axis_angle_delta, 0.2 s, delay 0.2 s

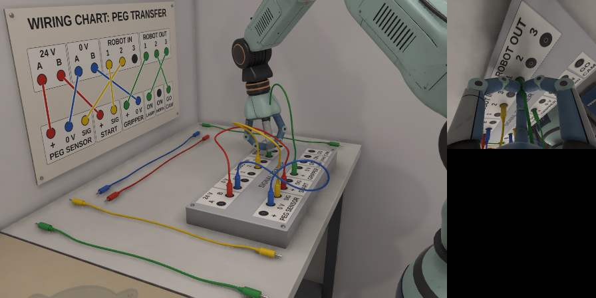R 373 -349 56, -21 3 -98, -97 12 22, 8, tips 0 -11 130, 10 5 130, -11 6 131. Base. Camera 139 612 436, 33 -87 -36, -94 -35 -1

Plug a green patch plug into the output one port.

position: 0.0 0.0 2.6; rotation: 0.25 0.97 -0.07 0.1; gripper: 1.1; thumb: 0.0 -0.1 -0.1; index: 0.0 0.1 -0.1; middle: 0.0 0.0 -0.1
base: 0.0 0.0 0.0
